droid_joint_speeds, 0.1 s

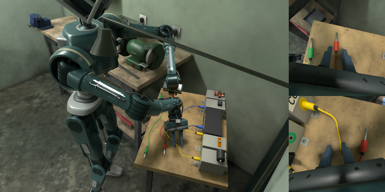R joints 77 13 -114 76 58 -84 -44, 518 -141 19, 26 -47 -85, -87 -50 1, 26. L joints 84 26 -119 95 69 -92 -17, 436 229 52, 3 56 -82, 100 -4 0, 26. Torso joints 503. Base. Camera 509 -882 897, -18 76 -62, 97 25 3

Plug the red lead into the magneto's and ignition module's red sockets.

[0.12, 0.06, 0.10, 0.15, 0.12, -0.21, 0.10, 0.76, 0.00, 0.00, 0.00, 0.00, 0.00, 0.00, 0.00, 0.76, 0.000, 0.000, 0.000, 0.00]
